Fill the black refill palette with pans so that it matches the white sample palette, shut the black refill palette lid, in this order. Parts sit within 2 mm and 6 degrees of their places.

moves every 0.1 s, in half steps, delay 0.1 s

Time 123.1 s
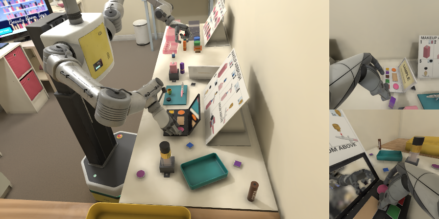C539 R495689443557581512520500402015t516528622i518572624m507547575r489544566e443608391 L513644587506582443401500489016t516472622i518427623m507453580r489456571e424564661

R497502499
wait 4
Rt500502500
Rt500501500i500499500
Rt500499500i500501500
hold
Rt500498500i500502500
Rt500498500
Rt499496500i499503500
Rt499495500i499503500
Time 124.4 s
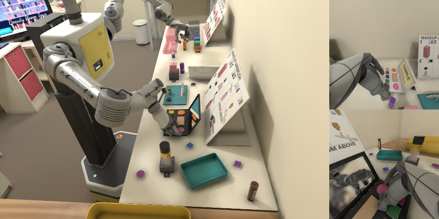C539 R495690443557581512520500402017t516527622i518574624m507547575r489544566e443608392 L513644587506582443401500489016t516472622i518427623m507453580r489456571e424564661

hold
Rt499496500i500501500
R497498499
R497490499
R499476498t500501501i500499500m500500506r500499505
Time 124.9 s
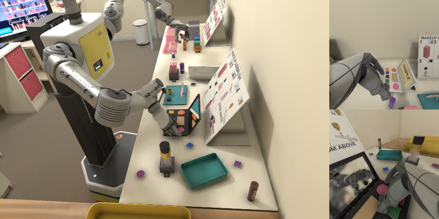C539 R495690443557581512520500402023t515522622i517576624m507547575r489544566e443608392 L513644587506582443401500489016t516472622i518427623m507453580r489456571e424564661

R501452497500494500500t500502500i500498499m500500505
R501430495498488501500t500503500i500497499m500500502r500500502
R504410491498482504500t501503500i499500500m500500501r500500501
R512400481496478505500t500502500i500499500
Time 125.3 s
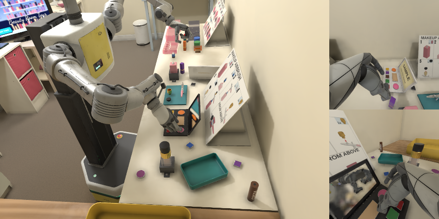C539 R496681442556582513524500403021t515523622i517574623m507547579r489543571e441601389 L513644587506582443401500489016t516472622i518427623m507453580r489456571e424564661

R527408463494476506500t501502500i500502501
R543428443495476507500i500501500
R559458426497476506500
R570484418498476504500e455468478
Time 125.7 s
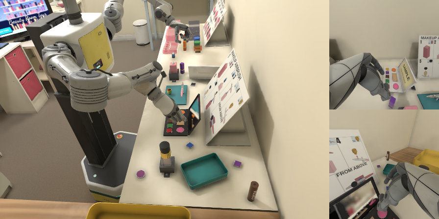C539 R501663435549585519539497408019t516525622i517575624m507547580r489543571e431583382 L513644587506582442401500489016t516472622i518427623m507453580r489456571e424564661

R576496416496476505500
R579496417496476505500
R580498419496476505500
R580500419496476505500
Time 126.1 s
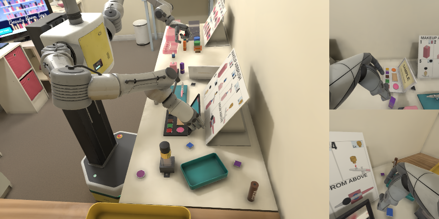C539 R517661419542587525555497417019t516526622i517575623m507547580r489543571e424577378 L513644587506582443401500489016t516472622i518427623m507453580r489456571e424564661

R581502421496478505500
R580508423496478505500
R580522426496476505500
R576538428497476502500
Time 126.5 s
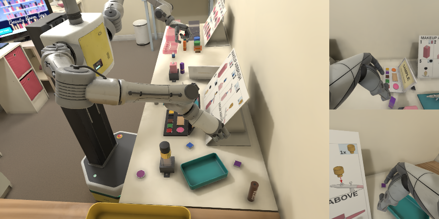C539 R535662404533590528569498427019t516526622i517575623m507547580r489543571e427579380 L513644587506582443401500489016t516472622i518427623m507453580r489456571e424564661

R565560437497478502500
R550580450496478500500
R529586470496482500500
R512580484497486499500
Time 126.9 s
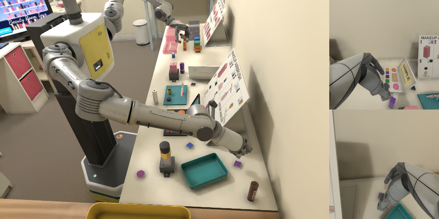C539 R549673391524592531581499441019t516526622i517575623m507547580r489543571e435596384 L513644587506582443401500489016t516472622i518427623m507453580r489456571e424564661

R501558495
R496540500499498498500
R497518502
hold
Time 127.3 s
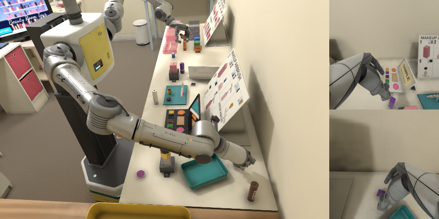C539 R551685389521593531584499446019t516526622i517575623m507547580r489543571e436610386 L513644587506582443401500489016t516472622i518427623m507453580r489456571e423564661

hold
hold
R497500502
hold
